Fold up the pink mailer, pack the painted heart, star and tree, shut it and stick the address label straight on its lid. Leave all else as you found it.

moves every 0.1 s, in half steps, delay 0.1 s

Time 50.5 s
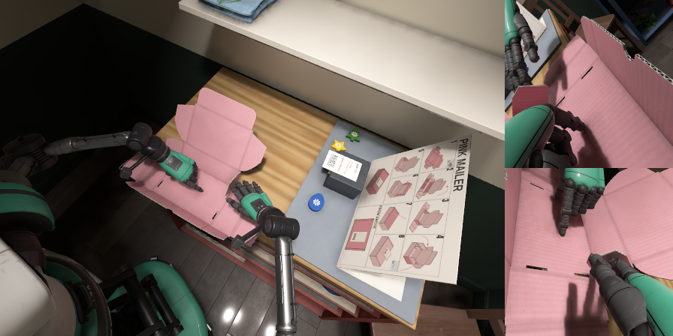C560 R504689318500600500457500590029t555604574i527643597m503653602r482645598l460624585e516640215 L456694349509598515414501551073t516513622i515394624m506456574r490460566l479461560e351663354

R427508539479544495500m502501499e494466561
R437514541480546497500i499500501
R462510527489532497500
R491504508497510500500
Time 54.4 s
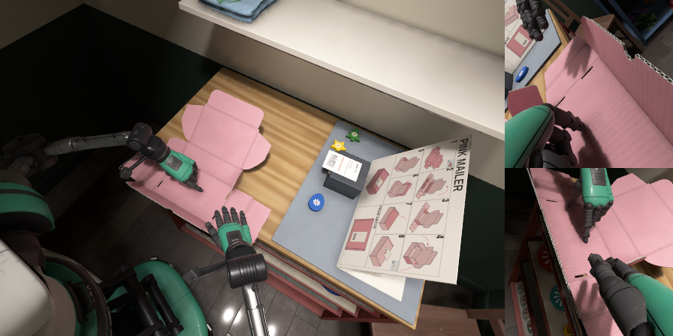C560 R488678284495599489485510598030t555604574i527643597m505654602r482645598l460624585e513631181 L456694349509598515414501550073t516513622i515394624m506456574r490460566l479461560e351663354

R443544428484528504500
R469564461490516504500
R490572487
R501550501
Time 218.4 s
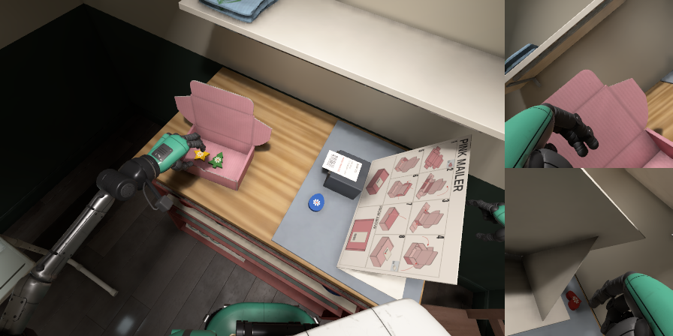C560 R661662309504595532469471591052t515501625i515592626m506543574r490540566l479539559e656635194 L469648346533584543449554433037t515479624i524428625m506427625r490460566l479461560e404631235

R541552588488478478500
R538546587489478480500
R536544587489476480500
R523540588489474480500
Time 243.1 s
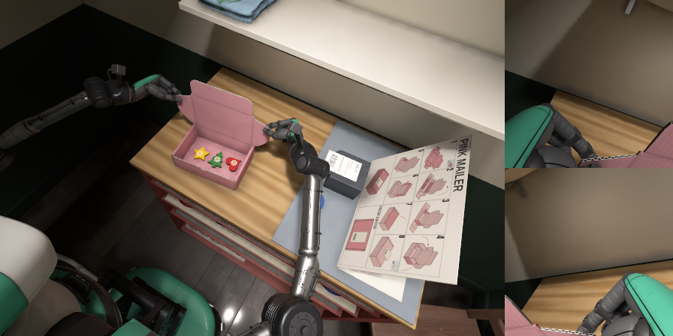C560 R521652373429553547555500583000t516537624i518550625m506543570r490540562l479540556e526644248 L451651402584553490488500401000t515458624i517445626m506456567r491460559l479460554e334649342

Rm500500497r500500497l500500498
Ri502484493m500500497r500500497l500500498 Lm500500497l500499498
Lm500500497r499499498
Ri502485494m500500497r500501497l500501498 L500500500
hold
Lm500499499r500498499l500499499
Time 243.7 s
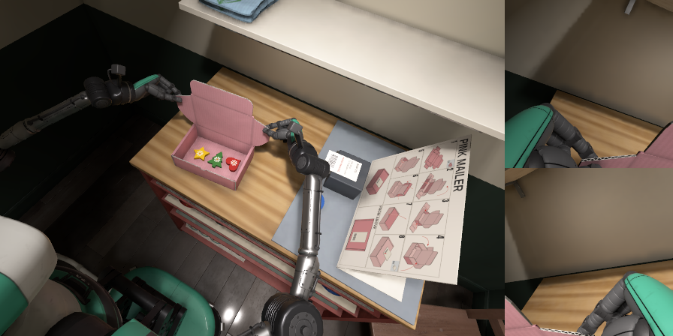C560 R521652373429553547555500583000t515537624i518549625m506543565r491541558l479541552e526644248 L451651402584553490488500401000t515458624i517445626m506456563r490458556l479459551e335649342

Rm500501498r499501499l500501499 L500500500
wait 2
R495500491500520500500m500501499r500501499l500500499e514484468 L498502489499482501500
R491500481500540500500 L495502477499462501500
R484500474500546500500 L494502473501454501500
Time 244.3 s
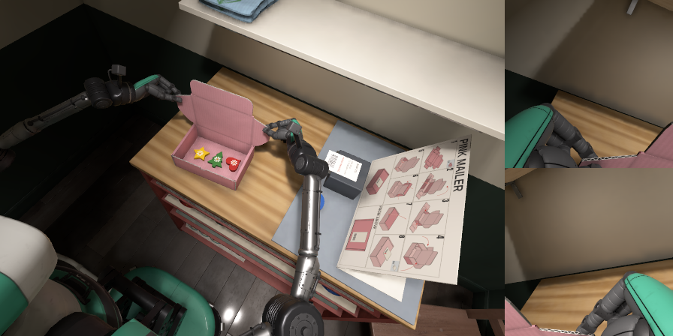C560 R521652372434553553563500577000t516537624i518550625m506545563r490542556l478542551e528641242 L450651401585553497496499400000t515458624i517445626m506455563r490457556l478458550e334650342

R482502475500546500500 L497502473503454500500
R481502480500546500500 L501502472501454499500
R478502480500548503500 L504502466500454500500t504484494
R472502477500548503500 L507502461500456500500e556518510
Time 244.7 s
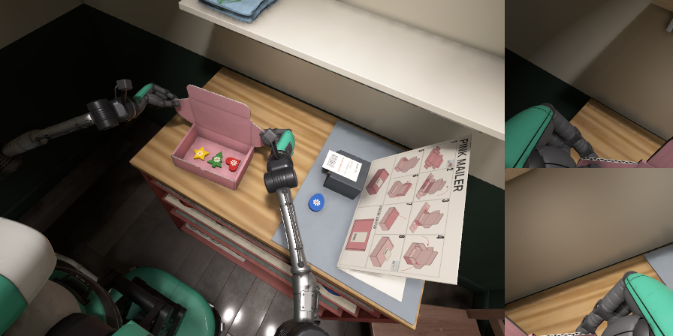C560 R518652367456554572585500552000t515538624i518550625m506545563r490543556l478542551e530641236 L449651396581553525530500405000t514457624i517445626m506455563r490457556l478458550e340654342

R465504478500548500500t504517493 L513502455500456500500e569516512
R455504482500544500500 L523502454500462500500e579516511
R447506487500538500500 L530504453500468500500e583514507
R445508494500530500500 L532508456500476500500e574510502
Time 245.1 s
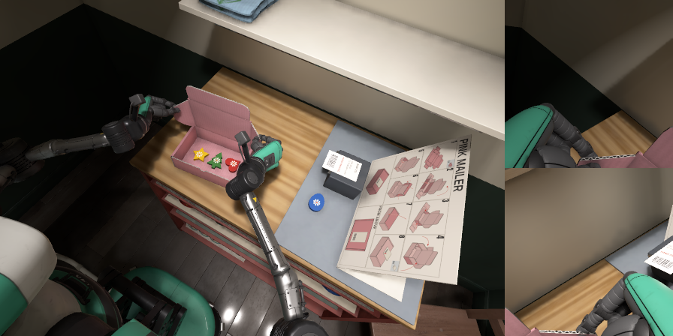C560 R512653363482553583598500522000t516539624i518551626m506545563r490543556l478542551e528644242 L451652388570553548557500418000t515456624i516444626m506455563r490457556l478458550e355658344

R448510497499522501500 L531510460500484500500
R456518489499516501500 L517518462500492500500
R467526479499514501500 L502526465
R472532474499510501500 L495534463
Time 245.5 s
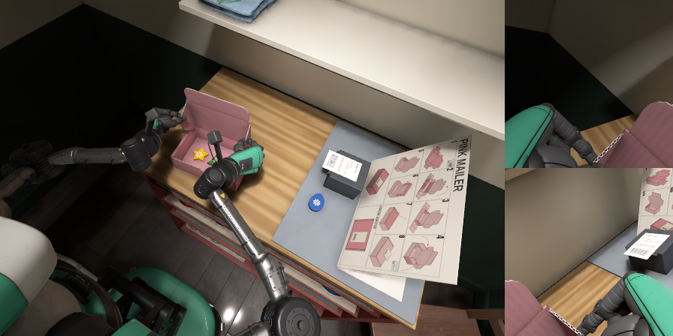C560 R503655360495552585600500506000t518537624i518550625m506545563r490543556l478542551e525647248 L454654381564553556566500425000t518458625i516444626m506455563r490457556l478458550e362660344

R480538473497506500500 L495538466
R485542476496504501500 L494540470
R488544478 L495542474t499484494i503520492
R489548483496502501500e499512490 L498546477e487512493
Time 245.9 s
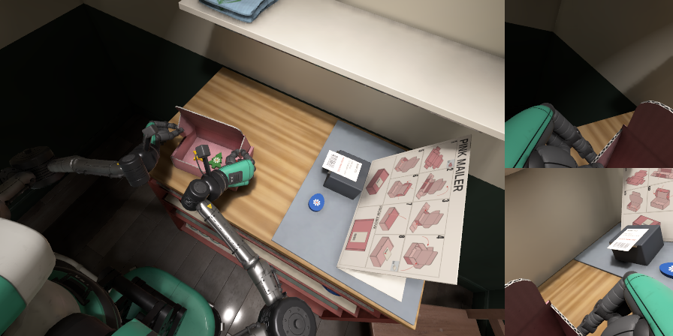C560 R500661354500552586600500500000t518537624i518550625m506545563r490543556l478542551e525651246 L452661374564552557566500425000t518458625i516444626m506455563r490457556l478458550e359664341

R489550486e497512491 L499546482
R490548487e499514490 L499546484
R492546488e499516490 L498544486
R495534494e497512494 L499530490
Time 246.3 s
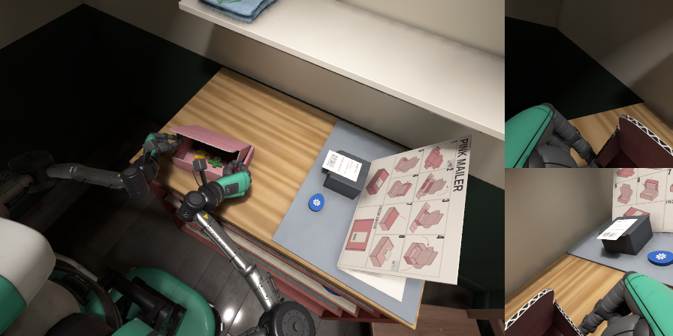C560 R498670350501552585600500499000t518537624i518550625m506545563r490543556l478542551e525654244 L451669370564553556566500425000t517459625i516444626m506455563r490457556l478458550e357667340

hold
hold
L504504499
hold
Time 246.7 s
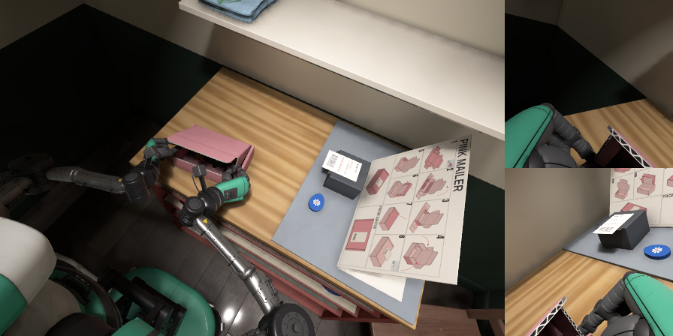C560 R498673349501552585600500499000t518537624i518550625m506545563r490543556l478542551e524654243 L450672370564553556566500425000t517459625i516444626m506455563r490457556l478458550e357667339

Re507480507
R498504504e511458512
Re511448514
Rt499518493e508446514
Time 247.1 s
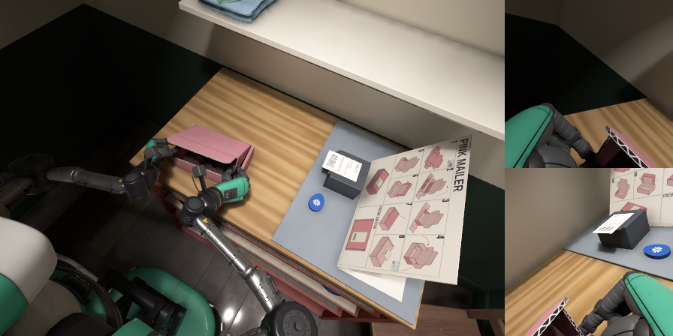C560 R498673349501552585600500499000t518537624i518550625m506545563r490543556l478542551e526647245 L450672370564553556566500425000t517459625i516444626m506455563r490457556l478458550e357667339

R497504503e508448514
Re505448514
Re502446517
Re501458513 Lt499483493
